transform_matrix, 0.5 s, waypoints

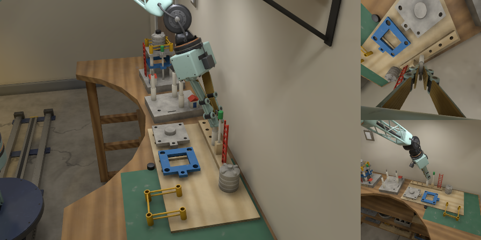R 965 -446 129, 30 -29 -91, 70 72 0, 14. Camera 662 -1455 772, 16 84 -53, 98 -19 -1
matrix: -0.651 0.696 0.303 0.965 0.631 0.718 -0.294 -0.446 -0.422 0.000 -0.907 0.129; gripper: 0.014

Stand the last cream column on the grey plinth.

matrix: -0.651 0.695 0.304 0.965 0.630 0.719 -0.294 -0.446 -0.423 0.000 -0.906 0.144; gripper: 0.000
